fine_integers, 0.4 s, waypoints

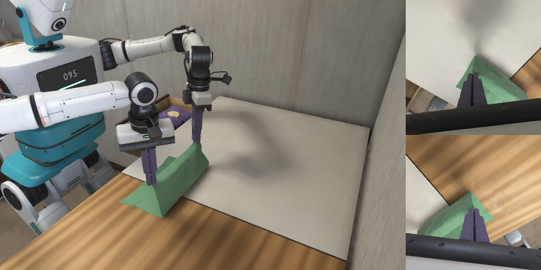R 506 -92 914, -4 5 -100, -70 -72 0, 2. L 501 149 915, -4 -5 -100, 72 -70 1, 2. Base. Camera 935 -567 1417, -43 75 -51, 87 49 -1
50641,-9243,91444,-28874,11676,884,154,50064,14932,91524,28624,12110,-852,184,0,0,0

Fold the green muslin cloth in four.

46856,-9666,90444,-28750,11914,981,0,46280,14509,90524,28808,11879,-1021,609,-47,0,0
